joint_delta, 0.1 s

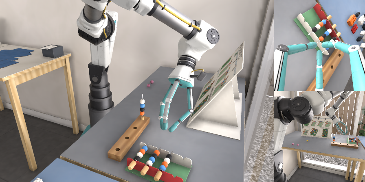R joints -21 127 7 103 -91 87 19, 420 -571 893, -23 -60 -76, -95 -2 30, 14, tips 0 -13 200, 12 7 199, -11 7 200. Torso joints 236. Base. Camera 421 -1143 1283, -15 89 -43, 99 16 0

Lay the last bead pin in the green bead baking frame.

R654431460550553533492499t500501499i499500499m500500499 B500500500
